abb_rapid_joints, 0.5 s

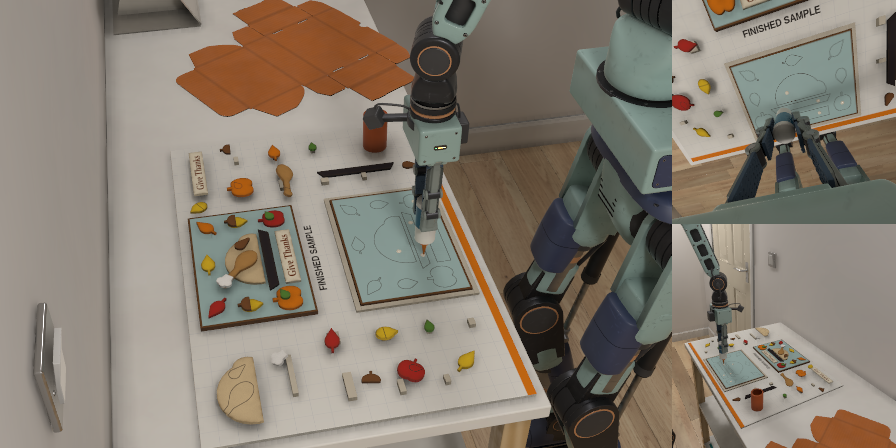R joints -26 31 -21 132 31 21 -21, 375 42 108, 0 0 -100, -1 -100 0, 30. Torso joints 439. Base. Camera 711 1060 1018, -14 -74 -66, -98 20 -1
MoveAbsJ [-25.6,31.3,-20.7,132.4,31.1,21.0,-21.3], vmax, fine, tool0;
g_MoveTo 30.5;
Set_torso [439.3];
Set_base [0.0,0.0,0.0];

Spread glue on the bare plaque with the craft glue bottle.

MoveAbsJ [-26.0,28.5,-20.7,136.3,30.8,19.6,-21.2], vmax, fine, tool0;
g_MoveTo 26.1;
Set_base [-0.1,-0.1,0.0];
